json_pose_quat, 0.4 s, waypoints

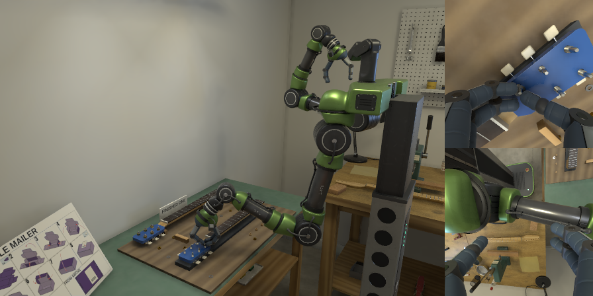R 222 -273 1547, -17 4 -98, 99 0 -17, 90, tips 0 -54 146, 12 53 147, -12 53 147. L 482 446 918, 4 4 -100, 70 71 6, 1, tips 0 10 131, 12 -10 130, -12 -6 130. Base. Camera -280 1441 1672, 54 -79 -27, -82 -57 1
{"right": {"position": [0.222, -0.273, 1.547], "rotation": [0.076, -0.705, -0.704, 0.046], "gripper": 0.090, "thumb": [0.000, -0.054, 0.146], "index": [0.012, 0.053, 0.147], "middle": [-0.012, 0.053, 0.147]}, "left": {"position": [0.482, 0.446, 0.918], "rotation": [0.013, 0.378, 0.925, 0.028], "gripper": 0.001, "thumb": [0.000, 0.010, 0.131], "index": [0.012, -0.010, 0.130], "middle": [-0.012, -0.006, 0.130]}, "base": [0.000, 0.000, 0.000]}

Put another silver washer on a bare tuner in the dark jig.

{"right": {"rotation": [0.076, -0.705, -0.704, 0.045]}, "left": {"gripper": 0.009, "thumb": [0.000, 0.015, 0.131], "index": [0.012, -0.014, 0.130], "middle": [-0.012, -0.011, 0.130]}}
